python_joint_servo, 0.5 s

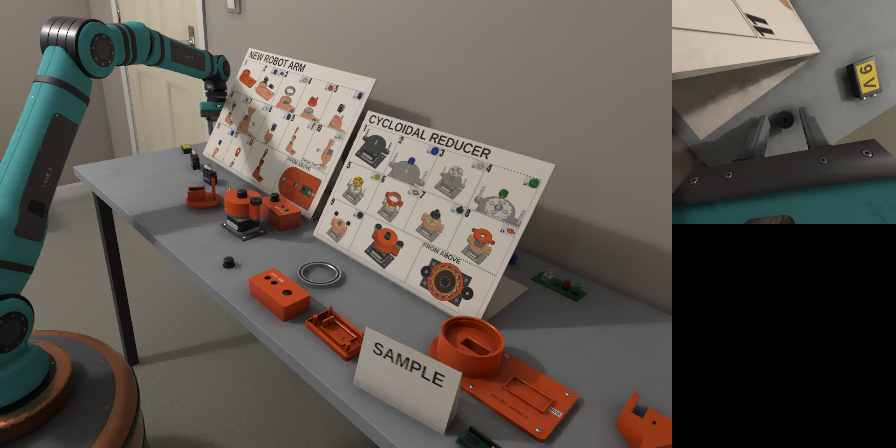R joints -8 33 73 -9 86 -34, 915 86 28, -20 -19 -96, -69 72 0, 42. Camera -304 -900 508, 81 36 -45, 43 -90 5
arm.servo_j([-0.143, 0.583, 1.277, -0.164, 1.505, -0.592])
arm.gripper.move(0.042)

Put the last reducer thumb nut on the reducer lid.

arm.servo_j([-0.142, 0.585, 1.292, -0.165, 1.487, -0.589])
